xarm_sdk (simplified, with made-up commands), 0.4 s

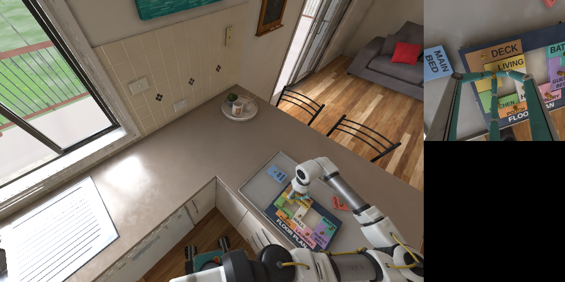R 279 -536 41, -9 -15 -98, -97 25 5, 7, tips 0 -11 198, 8 5 199, -9 5 199. Base. Camera 83 -27 960, 59 -12 -80, -20 -98 -1
arm.set_servo_cartesian([279.4, -536.2, 40.9, 176.9, -9.9, -103.9])
arm.set_gripper_position(36)
arm.move_thumb(0.0, -11.0, 198.4)
arm.move_index(8.1, 4.8, 198.9)
arm.move_middle(-8.7, 4.6, 198.7)
base.move(0.0, 0.0, 0.0)

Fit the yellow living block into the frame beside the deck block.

arm.set_servo_cartesian([282.2, -535.7, 38.9, 176.9, -9.9, -103.9])
arm.set_gripper_position(0)
arm.move_thumb(0.0, -4.6, 196.3)
arm.move_index(-0.9, -0.9, 195.0)
arm.move_middle(0.9, -0.9, 194.6)
